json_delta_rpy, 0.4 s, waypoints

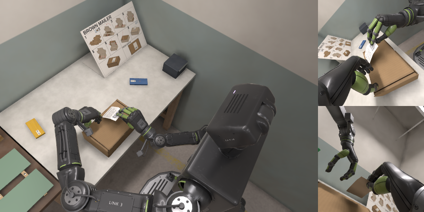R 478 -32 966, 95 -2 -32, 32 1 95, 0, tips 15 41 124, 21 51 126, 4 53 125, -13 47 120, -28 49 109. L 549 75 937, 0 0 -100, 0 100 0, 40, tips 15 -19 125, 21 -75 125, 4 -74 126, -12 -75 122, -27 -77 109. Base. Camera 120 381 1883, 22 -52 -83, -83 -55 13

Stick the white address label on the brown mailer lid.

{"right": {"position": {"x": -7.2, "y": 2.5, "z": -39.6}, "rotation": {"roll": -0.2, "pitch": -2.4, "yaw": 0.1}, "thumb": {"thumb_x": 1.1, "thumb_y": 12.4, "thumb_z": -4.9}, "index": {"index_x": -1.1, "index_y": -9.7, "index_z": -3.7}, "middle": {"middle_x": -0.5, "middle_y": -3.3, "middle_z": -1.2}, "ring": {"ring_x": -0.3, "ring_y": 0.3, "ring_z": 0.7}, "little": {"little_x": 0.0, "little_y": 0.6, "little_z": -0.1}}, "left": {"position": {"x": -1.1, "y": -43.2, "z": -4.3}, "thumb": {"thumb_x": 0.1, "thumb_y": -0.1, "thumb_z": 0.0}, "index": {"index_x": 0.0, "index_y": 0.8, "index_z": 0.1}, "middle": {"middle_x": 0.0, "middle_y": 0.2, "middle_z": -0.7}, "ring": {"ring_x": 0.0, "ring_y": -0.4, "ring_z": 0.0}, "little": {"little_x": -0.2, "little_y": -0.4, "little_z": -0.1}}, "base": {"forward": -0.1, "left": 0.0, "turn_left": 0.0}}
